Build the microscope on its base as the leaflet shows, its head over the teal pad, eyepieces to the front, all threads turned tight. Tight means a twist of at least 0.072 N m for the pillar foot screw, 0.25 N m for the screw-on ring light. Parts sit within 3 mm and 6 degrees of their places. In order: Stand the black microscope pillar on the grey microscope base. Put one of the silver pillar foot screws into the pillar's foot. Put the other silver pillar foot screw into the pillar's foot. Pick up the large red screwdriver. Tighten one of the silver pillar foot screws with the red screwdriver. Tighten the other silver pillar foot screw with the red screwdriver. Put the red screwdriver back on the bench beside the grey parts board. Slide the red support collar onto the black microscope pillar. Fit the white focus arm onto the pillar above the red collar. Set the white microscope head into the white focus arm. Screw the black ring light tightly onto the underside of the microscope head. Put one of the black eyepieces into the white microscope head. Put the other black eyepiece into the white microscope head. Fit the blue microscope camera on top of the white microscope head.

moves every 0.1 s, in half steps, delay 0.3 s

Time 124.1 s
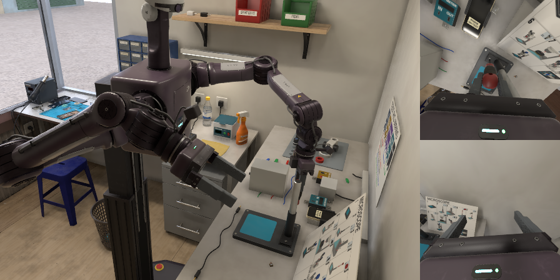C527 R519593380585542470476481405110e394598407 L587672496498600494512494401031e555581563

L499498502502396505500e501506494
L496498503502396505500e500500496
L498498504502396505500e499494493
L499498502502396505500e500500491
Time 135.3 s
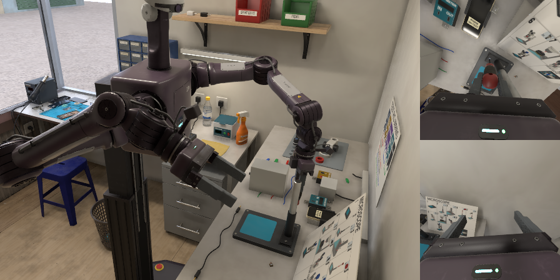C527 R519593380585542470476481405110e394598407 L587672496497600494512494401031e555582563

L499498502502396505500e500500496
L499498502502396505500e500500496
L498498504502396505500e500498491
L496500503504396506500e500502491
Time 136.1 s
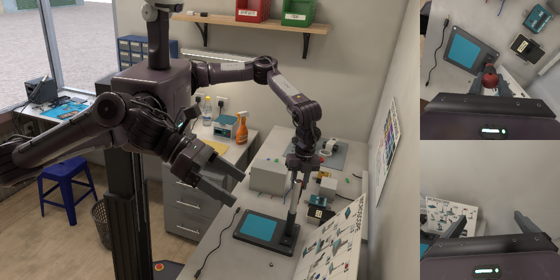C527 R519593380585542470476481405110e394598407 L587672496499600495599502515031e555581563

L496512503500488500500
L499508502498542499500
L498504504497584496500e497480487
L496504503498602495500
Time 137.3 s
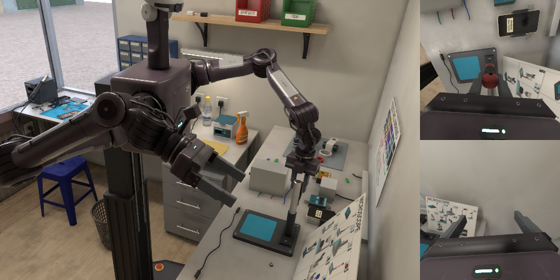C527 R519593381585542470476481405110e394597407 L587674496498600494568497427031e553572559

L498504504496608494500e502506501
L498504504496606494500e502506501
L498504504496606494500e502506496
L498504504496606494500e502506496
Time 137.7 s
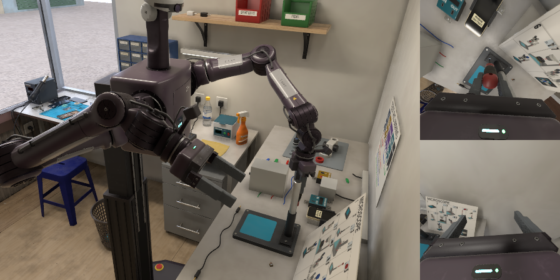C527 R519593380585542470476481405110e394597407 L587674496497600495504495400031e553571558

L499504502496608494500e499500493
L499504502496608494500e499500493
L497504501496608494500e501506494
L499504502496606494500e500502496
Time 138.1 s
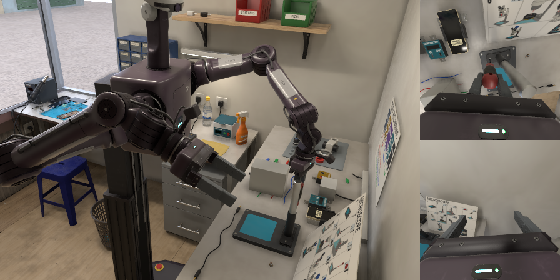C527 R519593381586542470476481405110e394597407 L587674496497600495431494428031e553571558

L498504504496606494500e502506496
L498504504496606494500e503510499
L498504504496608494500
L499504502496606496500e496488487
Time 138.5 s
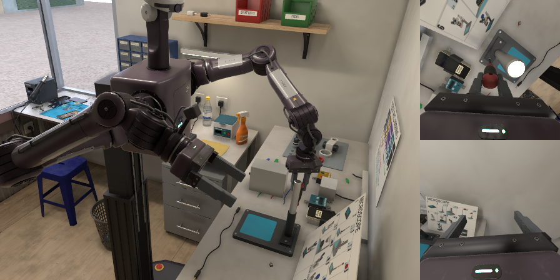C527 R519593380585542470476481405110e394598407 L587674496497600496400497500031e552570556

L497504501498598495500
L497504501499562497500
L496504503498524499500
hold
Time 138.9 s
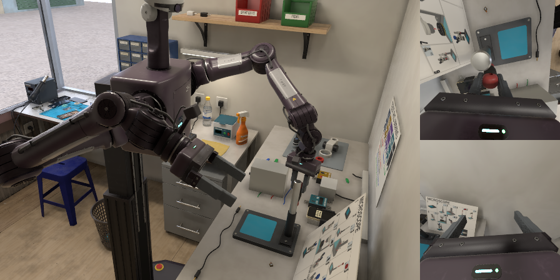C527 R519592381586542470476481405110e394597407 L587674496497600496430501571031e552569556

hold
L498496504500498500500
L498488504500486500500
L498488504501450503500
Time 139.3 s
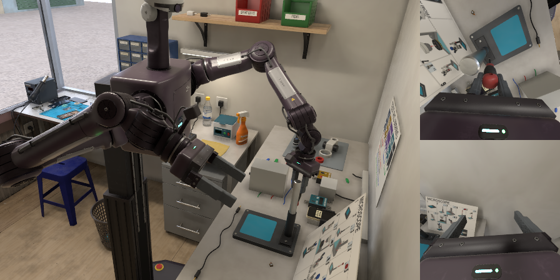C527 R519593380585542470476481405110e394597407 L587674496498600496444502583031e551567554

L496494503502416505500
L498498504502400505500
L498500504502396505500
L499500502502396505500
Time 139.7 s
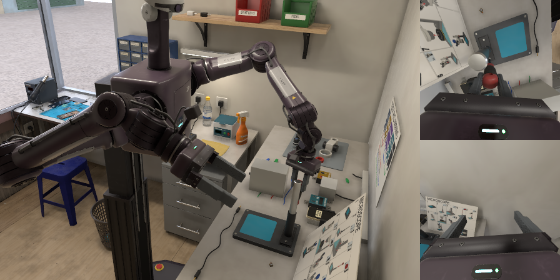C527 R519593380585542470476481405110e394598407 L587672496497600496418500558031e552569557

L499498502502398505500
L499498502502396505500
L496498503502396505500
L496498503502398505500
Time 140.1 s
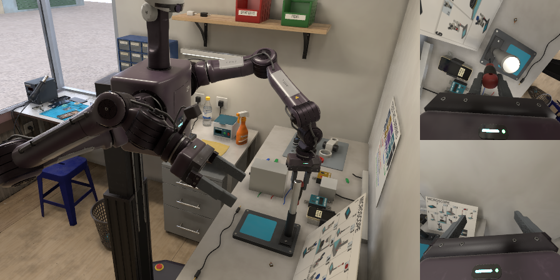C527 R519593381585542470476481405110e394598407 L587672496496600495402496482031e554575560

L499498502503398504500
L499500502503396504500e502512501
L498500504502396505500e501506498
L498498504502396505500e500500496
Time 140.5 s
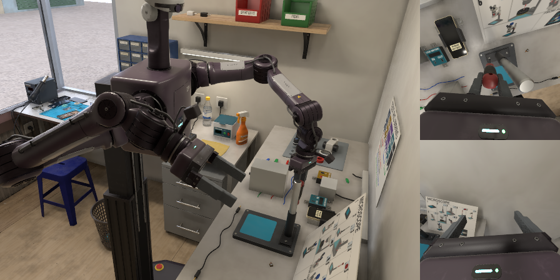C527 R519593381585542470476481405110e394598407 L587672496497600494437493423031e555580562

L496498503502396505500e500502496
L497496501502396505500e499496497
L499498502502396505500
L499498502502396505500e500500496
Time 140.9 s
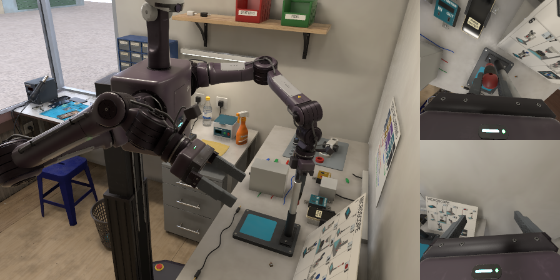C527 R519593380585542470476481405110e394597407 L587673496498600494512494401031e555582563

L498500504502396505500e500498496
L496498503502396505500e500500496
L498498504502398505500e500500496
L499498502502398505500e500500491
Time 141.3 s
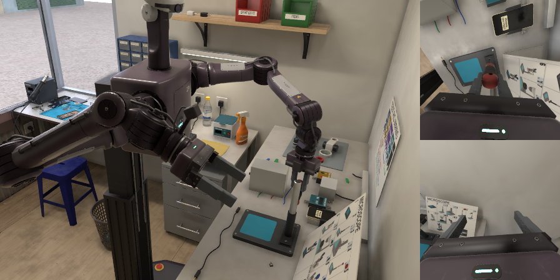C527 R519593380585542470476481405110e394597407 L587672496499600494585498448031e555582563

L499498502502396505500e500500491
L498498504502396505500e500500491
L498500504502404505500
L496506503500440504500
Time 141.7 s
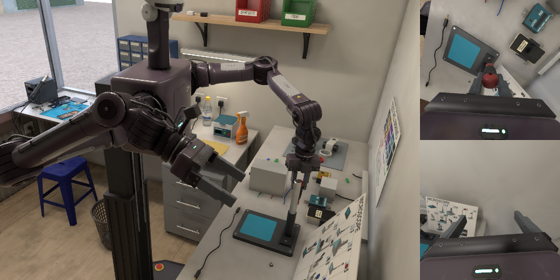C527 R519593380585542470476481405110e394597407 L587672496499600495597502525031e555582563

L496512503499486502500
L499508502499542497500
L499504502498584495500
L498504504498602495500
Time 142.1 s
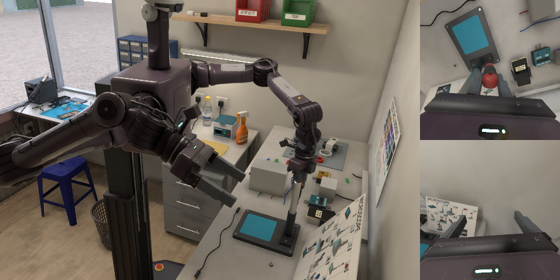C527 R519593380585542470476481405110e394597407 L587673496499600495576504565031e555584563

L498504504498606495500
L498504504496608494500
L496504503496608494500e496474491
L497504501497606492500
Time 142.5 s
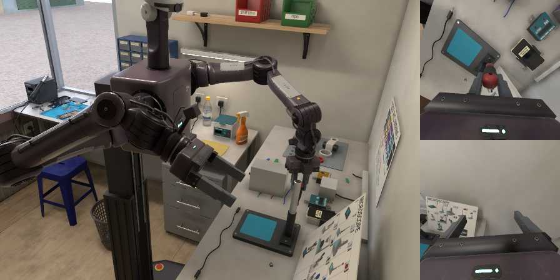C527 R519593381586542470476481405110e394597407 L587674496498600495600502509031e555581562

L497504501497606492500
L497504501497608492500
L499504502496608494500
L499504502496608494500
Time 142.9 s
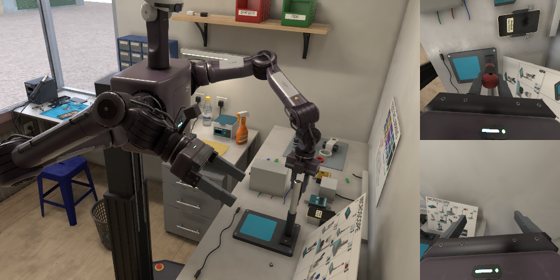C527 R519593381586542470476481405110e394597407 L587674496498600494575498434031e554576561

L497504501496606494500e497494492
L496504503497606492500e501504494
L498504504496606494500e502506496
L498504504496608494500e502506496
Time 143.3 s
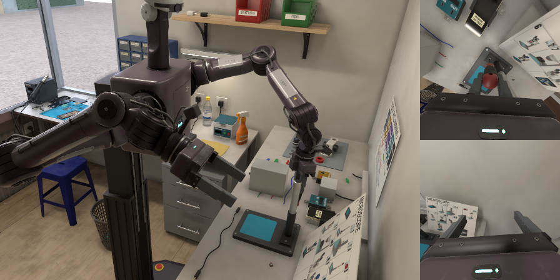C527 R519593381585542470476481405110e394597407 L587674496497600494504494400031e553571558

L498504504496608494500e502508496
L499504502496606494500
L499504502496606494500e500502491
L497504501496608494500e502506496
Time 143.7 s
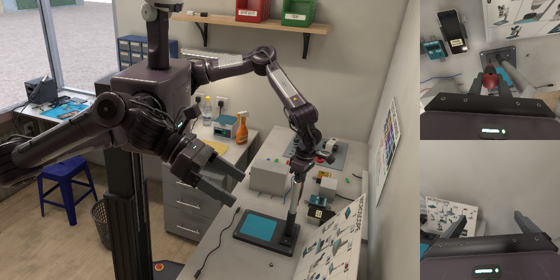C527 R519593381585542470476481405110e394597407 L587674496497600495424494436031e553571557

L496504503496608494500e502506496
L496504503496606494500e501504498
L498504504496606496500e500502496
L499504502496606496500
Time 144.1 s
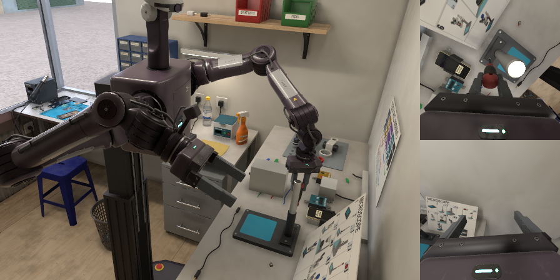C527 R519593380586542470476481405110e394597407 L587674496497600496400497501031e552571556

L497504501498600495500
L497504501497562496500
L496504503498522499500
hold
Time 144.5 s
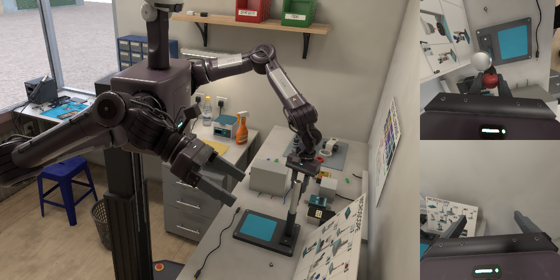C527 R519592381585542470476481405110e394597407 L587674496497600496430501572031e552569556

hold
L498496504500498500500
L498488504500488500500
L498488504501452503500
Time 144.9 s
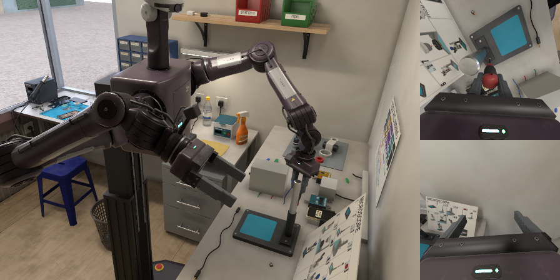C527 R519593380586542470476481405110e394597407 L587674496498600496444502583031e551567554

L496494503502414505500
L496498503502398505500
L498498504502396505500
L499498502502398505500
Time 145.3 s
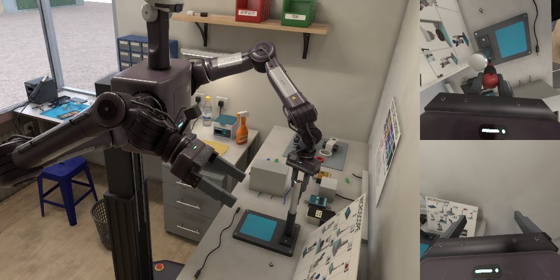C527 R519593380585542470476481405110e394598407 L587673496497600496424500565031e551567556

L499500502502398505500
L498500504502396505500
L496498503502396505500
L496498503502396505500
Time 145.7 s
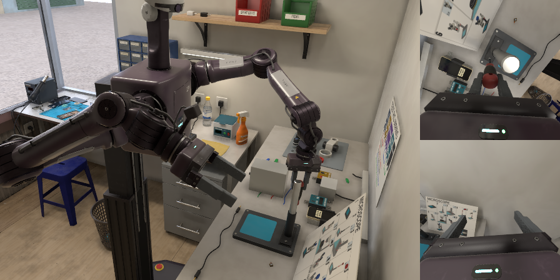C527 R519593381585542470476481405110e394598407 L587672496496600495400496492031e553574559

L499498502503396504500
L499498502503396504500e502512496
L499500502502396505500e500500500
L497498501502396505500e500500496
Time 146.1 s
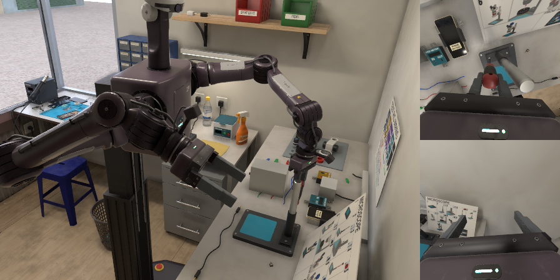C527 R519593381585542470476481405110e394598407 L587672496497600494437493423031e555580562

L496498503502396505500e500502500
L498498504502398505500e500502500
L498498504502398505500e501506494
L499498502502396505500e500498491
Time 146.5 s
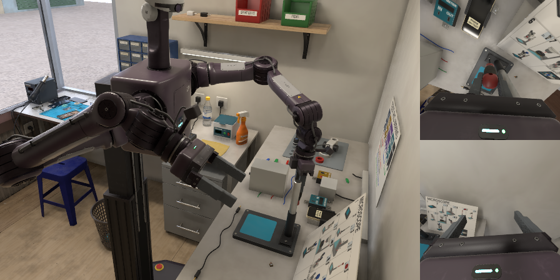C527 R519593380585542470476481405110e394597407 L587672496498600494512494401031e555582563

L499498502502396505500
L496498503502396505500e500502496
L498500504502396505500e499496493
L498498504502396505500e500498491
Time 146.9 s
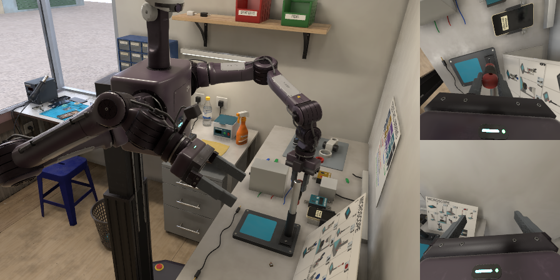C527 R519593380585542470476481405110e394597407 L587672496499600494585498447031e555582563

L498498504502396505500e500498491
L499498502502396505500e500502491
L499500502502404505500
L496506503501442503500
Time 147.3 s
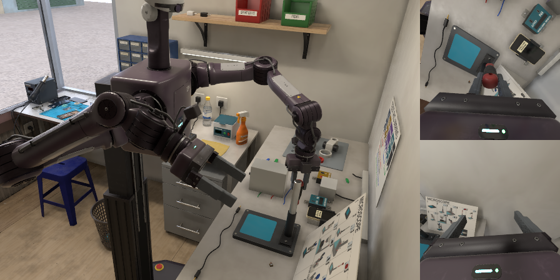C527 R519593380585542470476481405110e394598407 L587672496499600495599502515031e555582563

L496512503499486502500
L499508502498542499500
L498504504498588495500
L496504503496606494500
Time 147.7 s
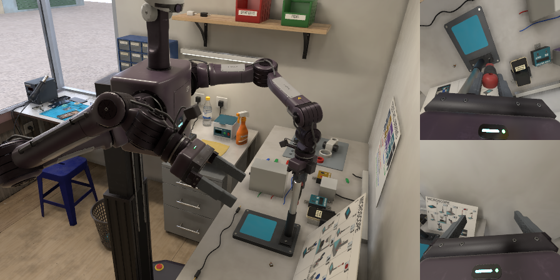C527 R519593380585542470476481405110e394598407 L587674496499600496576504565031e555584562

L499504502496610494500
L497504501498610495500e496472487
L497504501496610494500
L496504503497610492500
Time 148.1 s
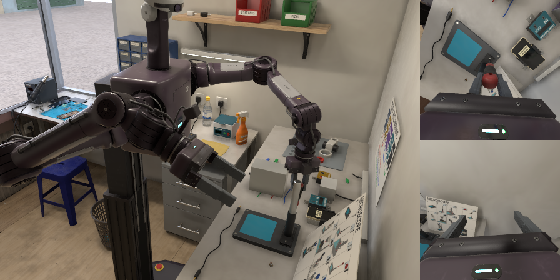C527 R519593381586542470476481405110e394598407 L587674496498600494600502507031e555582562

L496504503497610492500
L499504502496610494500e493472483
L499504502498610495500e495482484
L497504501497610492500
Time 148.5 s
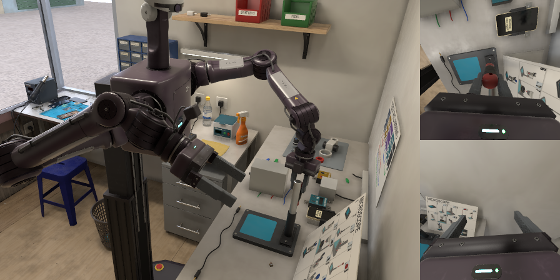C527 R519593380586542470476481405110e394597407 L587674496498600494572497430031e554576561

L498504504496610494500e498496495
L498504504496610494500e502506496
L498504504496602494500
L498504504497564496500
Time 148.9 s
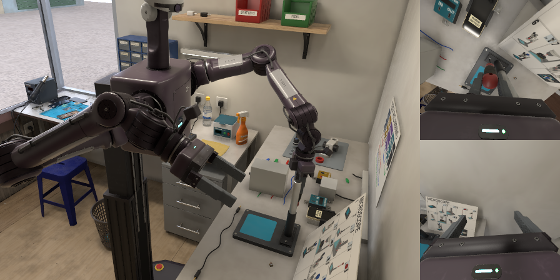C527 R519593380585542470476481405110e394597407 L587674496497600494496494400031e553571558

L497504501499524497500
hold
hold
L498496504500490500500
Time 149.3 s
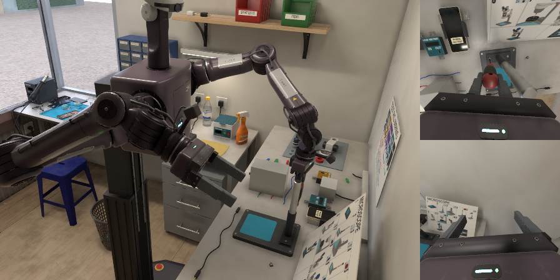C527 R519593381586542470476481405110e394597407 L587674496496600494442493419031e552570557

L500484504499480502500
L501460507498482499500
L501438516497488496500
L509432554497484492500
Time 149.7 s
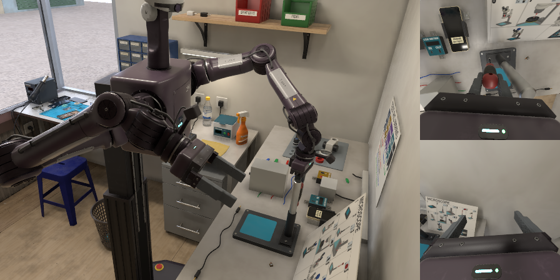C527 R519593380585542470476481405110e394597407 L587674496497600495446494416031e552570557

L519438588495476488500
L522452612496470487500
L522466623496468485500e472502614
L519480623498464486500e470518610
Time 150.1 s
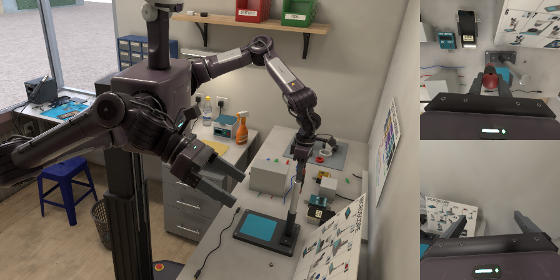C527 R519593380586542470476481405110e394597407 L589661503502600492457494410031e551564566

L516488624498460486500
L514494625500458487500
L510502628502456487500
L509508630503452490500
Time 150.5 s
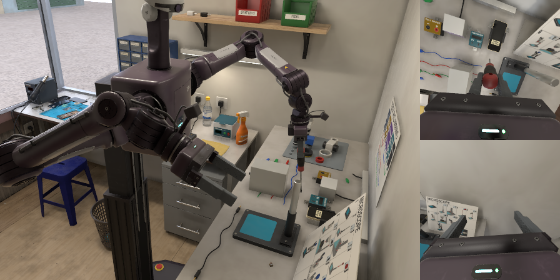C527 R519592381586542470477480405110e394598407 L595654534518598492486495401031e542564598

L508512627503452490500
L505518628504454491500
L505520630506454492500
L504522627505454494500
